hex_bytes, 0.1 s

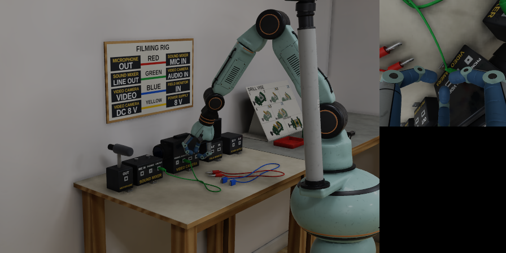R 23 524 1860, -27 93 24, -73 -36 58, 21, tips 0 -18 133, 15 10 132, -15 12 132. Base. Camera 603, 0 21 98, 100 0 0

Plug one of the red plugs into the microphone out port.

7E47B27E384382375ED50800800800800800800800800800800800800
